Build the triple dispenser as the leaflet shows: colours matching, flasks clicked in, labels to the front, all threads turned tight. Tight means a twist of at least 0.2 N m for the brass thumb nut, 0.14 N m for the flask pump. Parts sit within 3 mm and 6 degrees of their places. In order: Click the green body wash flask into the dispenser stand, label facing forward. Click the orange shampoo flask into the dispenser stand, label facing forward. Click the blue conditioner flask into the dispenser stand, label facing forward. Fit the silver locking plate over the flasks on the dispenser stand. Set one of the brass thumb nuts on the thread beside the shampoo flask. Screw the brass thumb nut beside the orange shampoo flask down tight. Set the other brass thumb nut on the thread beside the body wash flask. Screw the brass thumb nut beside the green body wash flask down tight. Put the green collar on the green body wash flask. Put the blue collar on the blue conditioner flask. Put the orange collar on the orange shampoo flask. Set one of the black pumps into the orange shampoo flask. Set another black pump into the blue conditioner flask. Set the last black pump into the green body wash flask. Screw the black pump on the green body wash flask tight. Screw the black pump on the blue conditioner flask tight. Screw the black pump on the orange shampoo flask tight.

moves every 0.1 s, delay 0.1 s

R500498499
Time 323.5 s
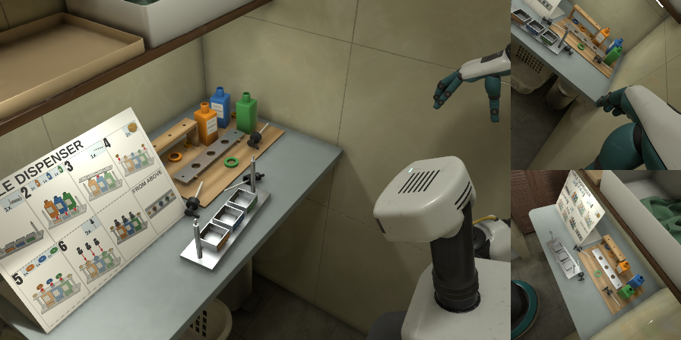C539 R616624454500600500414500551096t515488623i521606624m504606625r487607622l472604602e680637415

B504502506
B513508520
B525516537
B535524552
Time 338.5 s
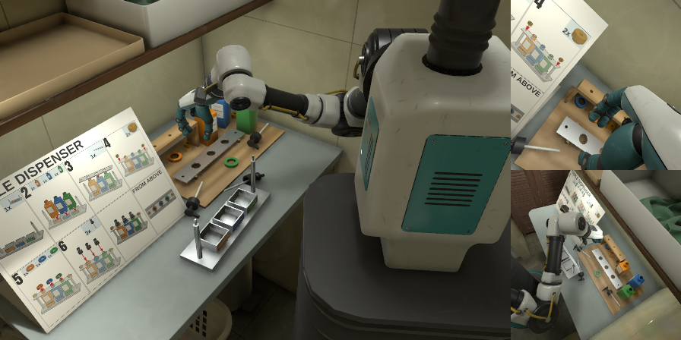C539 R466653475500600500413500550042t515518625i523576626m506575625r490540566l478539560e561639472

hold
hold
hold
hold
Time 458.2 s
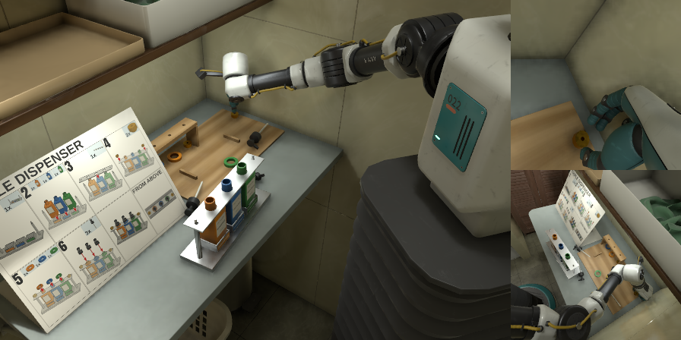C539 R486687565502600504497496600030t515524624i524569625m506569625r490540566l479539560e556620498

R501501499497502502500
hold
hold
hold
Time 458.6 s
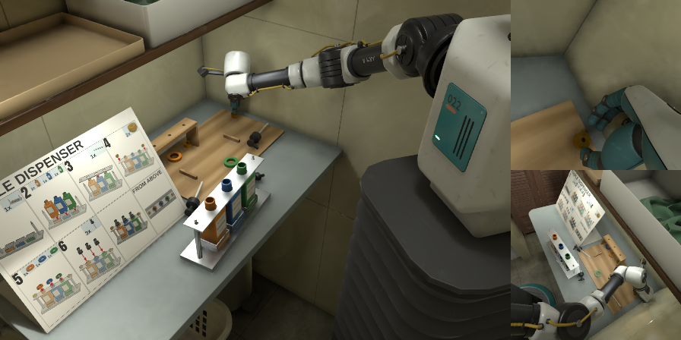C539 R487688565500600499500501600030t515524624i524569625m506569625r490540566l479539560e555620498

hold
hold
R502496498
hold
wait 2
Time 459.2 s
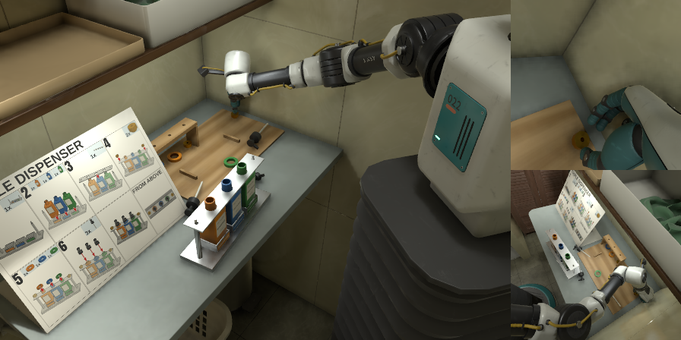C539 R487688565500600500500500600030t515524624i524569625m506569625r490540566l479539560e556620498

R501500498
R501502498501501500500
R501505498
R501507498
R501508498
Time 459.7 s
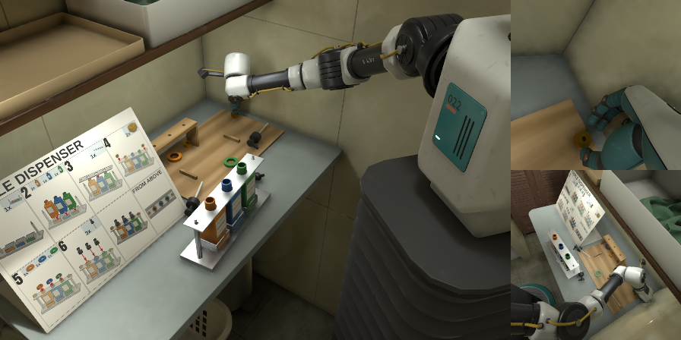C539 R487690565500600500501500600030t515524624i524569625m506569625r490540566l479539560e554622497

R501508498
R501506498
R501504497
hold
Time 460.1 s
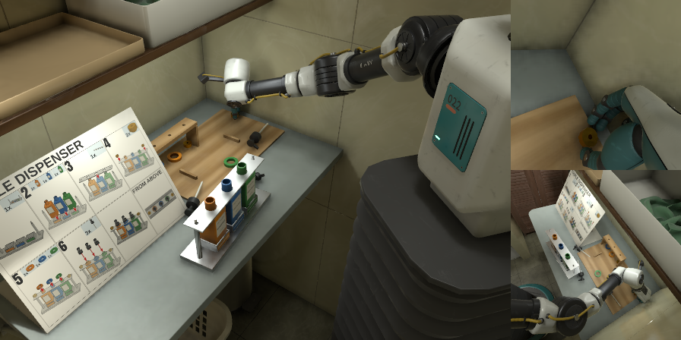C539 R487694565500600500501500600030t515524624i524569625m506569625r490540566l479539560e552624493

hold
hold
Rt500505500i500495500m500495500
hold
Rt500505500i500495500m500495500
